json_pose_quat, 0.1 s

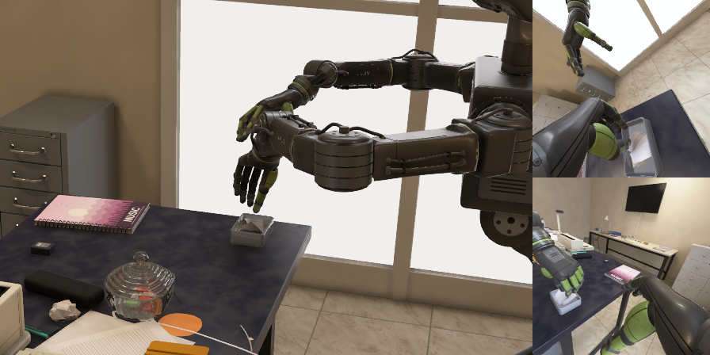R 531 -120 138, 0 55 -83, 88 40 27, 96, tips 15 -12 123, 21 106 124, 4 106 125, -13 107 122, -28 104 102. L 506 81 67, 18 7 -98, -30 95 1, 13, tips 15 -33 124, 21 -61 125, 4 -62 125, -13 -62 121, -28 -64 109. Camera 130 1742 756, 20 -92 -35, -97 -23 4
{"right": {"position": [0.531, -0.120, 0.138], "rotation": [0.147, -0.487, -0.825, -0.248], "gripper": 0.096, "thumb": [0.015, -0.012, 0.123], "index": [0.021, 0.106, 0.124], "middle": [0.004, 0.106, 0.125], "ring": [-0.013, 0.107, 0.122], "little": [-0.028, 0.104, 0.102]}, "left": {"position": [0.506, 0.081, 0.067], "rotation": [0.096, -0.151, 0.984, 0.019], "gripper": 0.013, "thumb": [0.015, -0.033, 0.124], "index": [0.021, -0.061, 0.125], "middle": [0.004, -0.062, 0.125], "ring": [-0.013, -0.062, 0.121], "little": [-0.028, -0.064, 0.109]}}

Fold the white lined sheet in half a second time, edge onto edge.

{"left": {"position": [0.507, 0.081, 0.063], "rotation": [0.104, -0.151, 0.983, 0.021], "gripper": 0.014, "little": [-0.028, -0.063, 0.109]}}
